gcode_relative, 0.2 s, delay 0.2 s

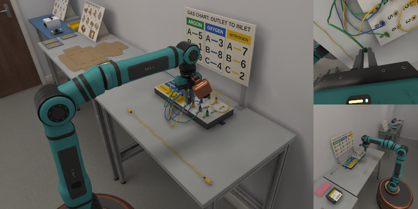R 638 -49 1038, -3 -6 -100, 95 -30 0, 13. Base. Camera 20 -823 1717, 41 71 -57, 83 -55 -8

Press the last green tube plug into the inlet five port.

G91 G1 X43.8 Y5.2 Z-11.1 A10.5 B-3.0 C-0.4 S0.3
